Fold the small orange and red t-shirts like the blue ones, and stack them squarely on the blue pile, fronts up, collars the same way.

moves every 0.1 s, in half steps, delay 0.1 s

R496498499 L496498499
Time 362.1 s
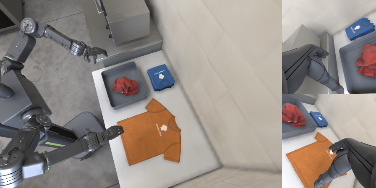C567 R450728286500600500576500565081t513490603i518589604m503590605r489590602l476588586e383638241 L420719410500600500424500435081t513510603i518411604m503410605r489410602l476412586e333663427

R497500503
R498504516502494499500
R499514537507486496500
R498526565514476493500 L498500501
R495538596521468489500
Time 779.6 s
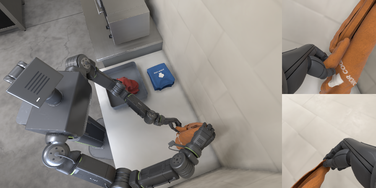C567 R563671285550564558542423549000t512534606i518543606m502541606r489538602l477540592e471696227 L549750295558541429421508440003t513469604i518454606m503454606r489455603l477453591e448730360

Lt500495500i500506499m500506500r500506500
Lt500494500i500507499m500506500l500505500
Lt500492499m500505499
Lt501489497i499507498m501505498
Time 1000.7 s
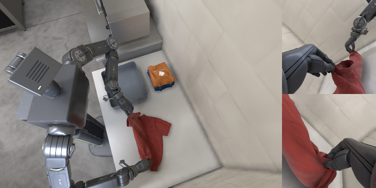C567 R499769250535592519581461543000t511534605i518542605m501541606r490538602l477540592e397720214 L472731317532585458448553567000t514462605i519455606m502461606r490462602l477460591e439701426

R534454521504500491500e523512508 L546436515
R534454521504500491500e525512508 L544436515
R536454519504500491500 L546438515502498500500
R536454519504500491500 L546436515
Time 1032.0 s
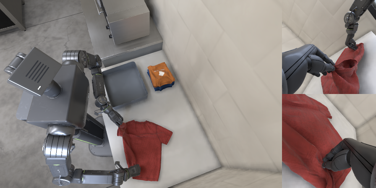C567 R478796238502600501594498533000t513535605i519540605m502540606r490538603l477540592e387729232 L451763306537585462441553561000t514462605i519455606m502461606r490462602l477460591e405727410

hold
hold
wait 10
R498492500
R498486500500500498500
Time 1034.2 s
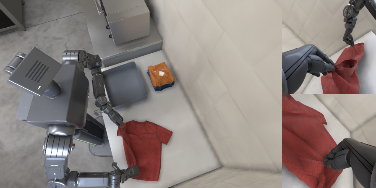C567 R477786237508600503594491534000t512537604i517542605m501541607r490538603l477540592e382725228 L451763306537585462441553561000t514462605i519455606m502461606r490462602l477460591e405727410

R493464496504496493500
R494470499
R496480499501498496500
hold
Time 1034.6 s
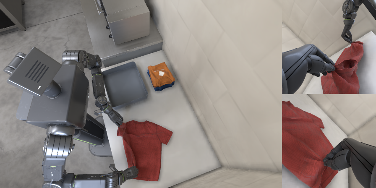C567 R476780237512599505593487536000t512537604i517542605m501541607r490538603l477540592e379722226 L451763306537585462441553561000t514462605i519455606m502461606r490462602l477460591e405727410

hold
hold
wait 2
R506492501500500498500 L505490503
R512482503501498494500 L515480506500502500500
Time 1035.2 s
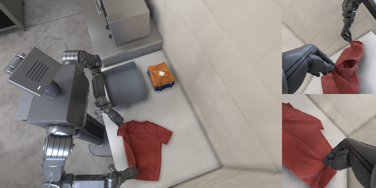C567 R476779237513599505592486536000t512537604i517542605m501541607r490538603l477540592e378722226 L451763306537585462441553561000t514462605i519455606m502461606r490462602l477460591e405727410

R524470504504498491500 L526464511500504500500
R532460504505496489500e514498483 L534452514500506500500
R540454506505496487500e519498482 L539444516500508500500
R542452506505496487500e521498480 L541442516500508500500
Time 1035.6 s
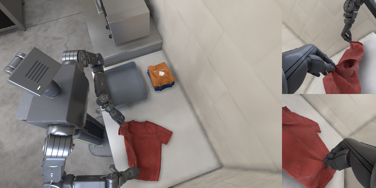C567 R481774237518598508591481537000t512537604i517542605m501541607r490538603l477540592e380721224 L456757308536585462443553563000t514462605i519455606m502461606r490462602l477460591e412725413

R541452508505496487500 L543442517498508500500
R539452508505496487500 L541442516498506500500
R539450508505496487500 L541442516500506500500
R539448508506496485500 L541442516500506500500
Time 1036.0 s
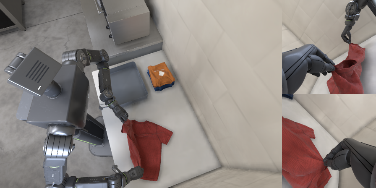C567 R487767238524597510589474538000t512537604i517542605m501541607r490538603l477540592e383722222 L462749310535585460445553564000t514462605i519455606m502461606r490462602l477460591e418722416

R541448510506496485500 L543442517500508500500
R541446510508496485500 L545442519500508500500e562454525
R541446510505496487500 L545440519e560452525
R543446510505496487500m503491495 L543440519500506500500
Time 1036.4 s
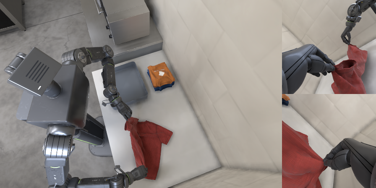C567 R494759240530594514586466539000t512537604i517542605m501541607r490538603l477540592e387722221 L468740312533585459447553567000t514462605i519455606m502461606r490462602l477460591e427716419

R542446512505498489500 L543440517
R542444512504498491500e537504491 L541442516
R542442512504498491500e540502489 L541440516
R542442512504498491500 L543440519
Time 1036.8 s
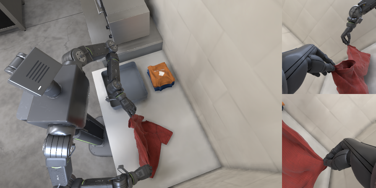C567 R501751241535592517583461540000t513537604i517542605m503541607r490538603l477540592e392723220 L475731315532585458448553568000t514462605i519455606m502461606r490462602l477460591e436709423

R540442512504498491500 L543442517
R540442514504498491500 L541442516
R542442514504498493500 L541442516
R542442514504498493500 L541442518
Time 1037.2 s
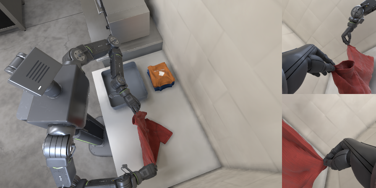C567 R508742243539590519581456540000t513537604i517542605m503541607r490538603l477540592e399724218 L482722317532585458448553568000t514462605i519455606m502461606r490462602l477460591e441701425

R542442514504498493500 L543442517502500500500
R542444514504498491500 L543444517
R544444515504498491500 L543444517
R544444515504498491500e554498497 L543444519
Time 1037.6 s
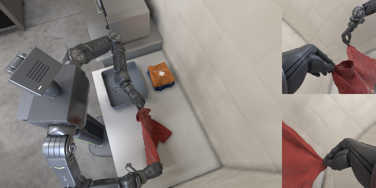C567 R516733246543587522578452539000t513537604i517542605m503541607r490538603l477540592e408724218 L490712320531586459448552568000t514462605i519455606m502461606r490462602l477460591e447692427

R545444517504500491500e556496497 L545444519
R545444517504500491500e558494500 L545444519
R545444517504500493500 L547444520500498500500
R547444518504498493500 L547446520502496500500
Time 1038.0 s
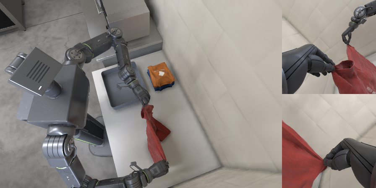C567 R522725248546585524576448539000t513537604i517542605m503541607r490538603l477540592e415724218 L497705322531586459448552568000t514462605i519455606m502461606r490462602l477460591e449686428

R547446518 L547446520502492500500
R547448518501500494500 L545448519502492500500e516456502
R547446518501500494500e566498524 L546446522502490500500
R547446518503500495500e570504536 L546446522502492500500
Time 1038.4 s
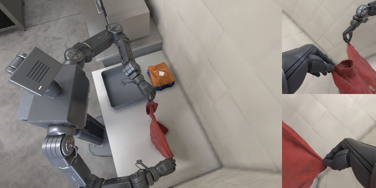C567 R530717251549584525574445538000t513537604i517542605m503541607r490538603l477540592e424723219 L504697325532586461446551567000t514462605i519455606m502461606r490462602l477460591e452679428

R547446520503500495500e569502538 L548446522502492500500
R547448520503500495500 L546448522501492502500
R549450520 L548448522501492502500
R549450520501502494500 L548450522501490502500
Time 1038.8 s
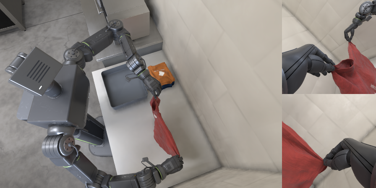C567 R538709254551582527573443538000t513537604i517542605m503541607r490538603l477540592e434723224 L512689329533587463442549565000t514462605i519455606m502461606r490462602l477460591e454673428

R551450521501500494500 L550452523502490500500
R552452521501500494500 L552452523502490500500
R554454522501500494500 L552454523502492500500
R554458522503500495500 L554458524502492500500
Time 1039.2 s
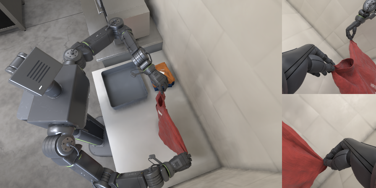C567 R548701257553580527571441537000t513537604i517542605m503541607r490538603l477540592e447719228 L522681333534588466438548562000t514462605i519455606m502461606r490462602l477460591e457668427

R554460524503500495500 L554460524502490500500
R554464522503500495500 L556462524502488500500
R558466524501500494500 L558464524502484500500
R560468525501502494500 L559466527502482500500
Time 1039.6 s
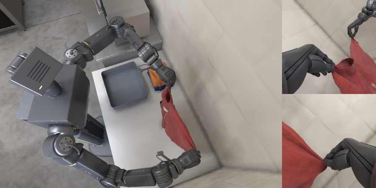C567 R557696261555579529570438536000t513537604i517542605m503541607r490538603l477540592e455715232 L531675337535588469434547559000t514462605i519455606m502461606r490462602l477460591e459665425

R562468525501502494500 L559468527502480500500e521480480
R562470525 L559470527501480502500e524480479
R560472523501500494500 L560472525501480502500e522480477
R558474524 L560474525500482500500e525484473
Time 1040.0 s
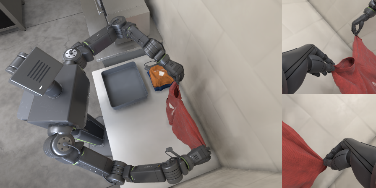C567 R566692264556577529569437535000t513537604i517542605m503541607r490538603l477540592e461711235 L539671340537589473429546553000t514462605i519455606m502461606r490462602l477460591e462662423

R560476525503500495500 L560476525500482500500
R562476525 L562478525502482500500
R564480526503500495500 L561480527502482500500
R560480525 L562480525502482500500
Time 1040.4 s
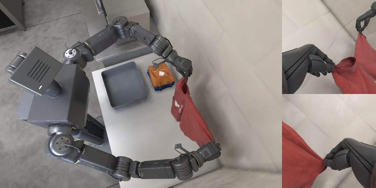C567 R577688269558576531567435535000t513537604i517542605m503541607r490538603l477540592e471702242 L551668345538590477423544545000t514462605i519455606m502461606r490462602l477460591e466659418

R552484521 L552484523500484500500
R539488518501502496500 L541488518500486500500
R524492512 L524492512
hold
